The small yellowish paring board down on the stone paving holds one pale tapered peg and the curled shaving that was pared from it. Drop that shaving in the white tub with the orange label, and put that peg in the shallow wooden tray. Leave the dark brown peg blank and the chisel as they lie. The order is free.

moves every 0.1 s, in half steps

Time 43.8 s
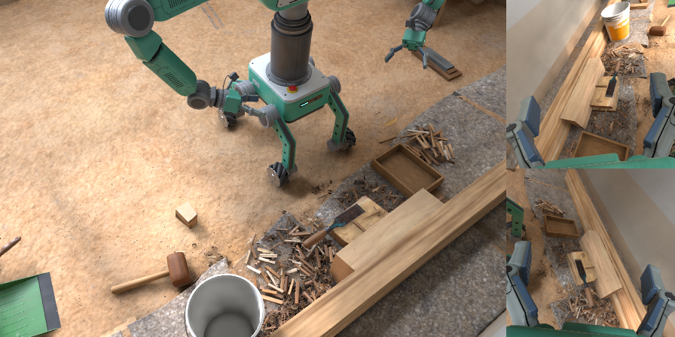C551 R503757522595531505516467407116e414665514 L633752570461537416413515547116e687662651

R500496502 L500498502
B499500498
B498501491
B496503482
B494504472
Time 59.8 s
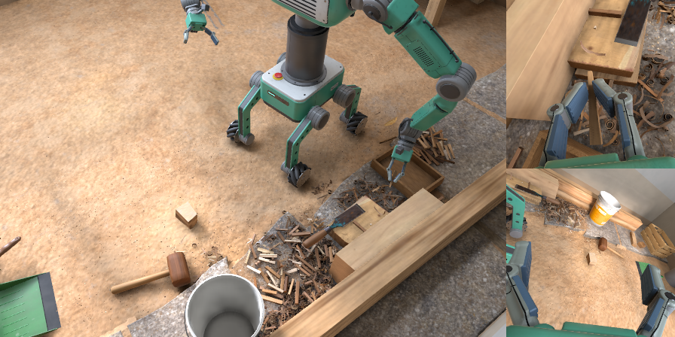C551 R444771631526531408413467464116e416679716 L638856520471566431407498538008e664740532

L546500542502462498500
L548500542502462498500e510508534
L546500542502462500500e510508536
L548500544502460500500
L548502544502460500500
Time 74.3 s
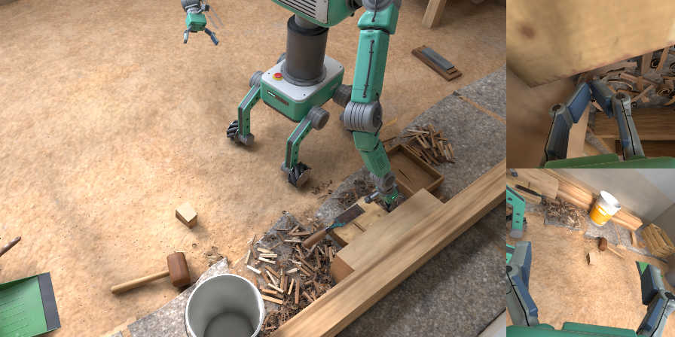C551 R444771631526531408413467464116e416679716 L638881503534594497454519587003e586754508

L508448508486492526500
L506452506484494530500
L502458508484494532500
L500460508482494532500
L496462506482494532500
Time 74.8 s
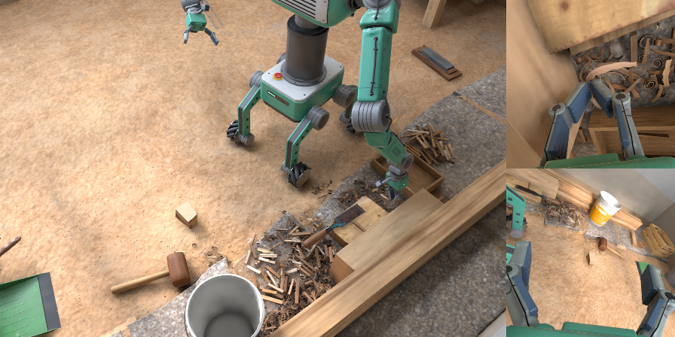C551 R444771631526531408413467464116e416679716 L639869505508598483443518580003e589746500

L496462504482494532500
L496464506482492532500
L496464508482492534500
L498464506482494534500
L498464506484494532500
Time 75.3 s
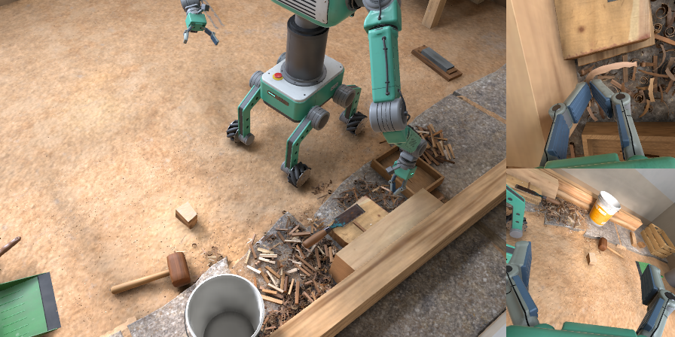C551 R444771631526531408413467464116e416679716 L638860507482593467434513574003e602743497

L496462506482494532500
L496460508482494532500
L498458508482494534500
L498456508482494532500
L496452508482494532500e534508514
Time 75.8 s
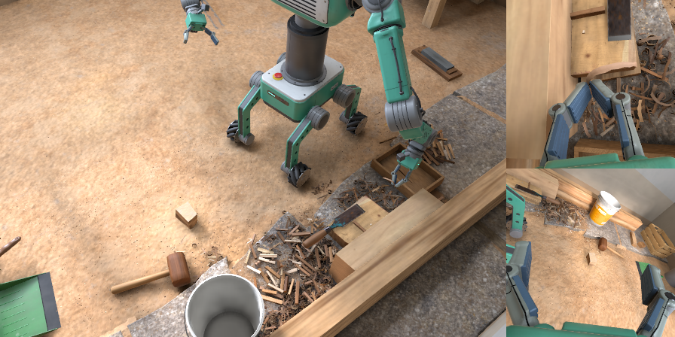C551 R444771631526531408413467464116e416679716 L637849509459577451427504568003e614744499

L496452508484494530500
L500470506490498518500
L500488502
L498498500500500502500
hold
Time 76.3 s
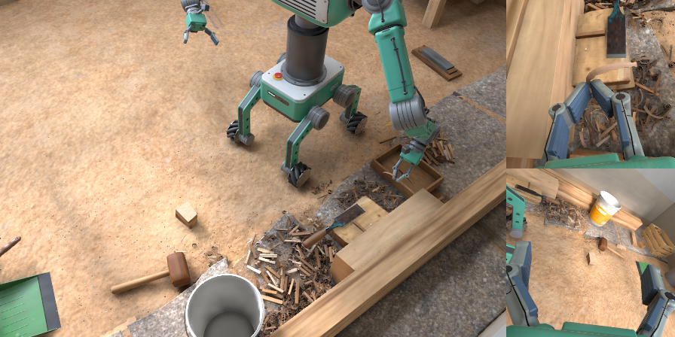C551 R444771631526531408413467464116e416679716 L636844510452569446425500567003e618745501

hold
hold
B507500497
B518499493
B532498488
B543496483
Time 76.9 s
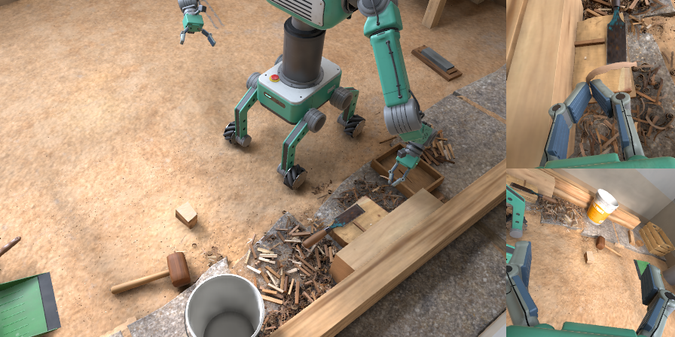C551 R439771628524531408412467466116e413679714 L629844503451569447427500568003e611745495

B553495479
B559495477
B564495476
B565495475
B562495475
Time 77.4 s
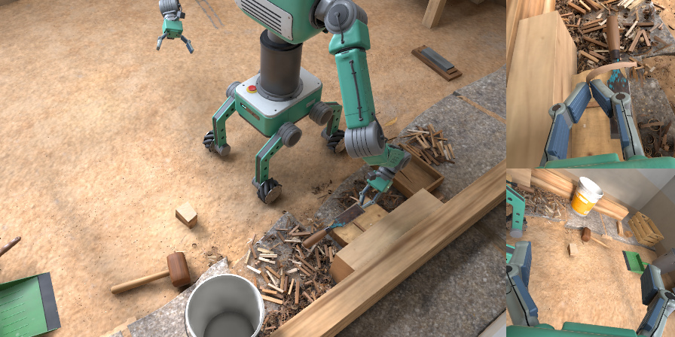C551 R415771617516531406409467473116e397679705 L594844477447570452433500574003e576745470

B557495477
B549496481
B539497485
B527498489
B514499494
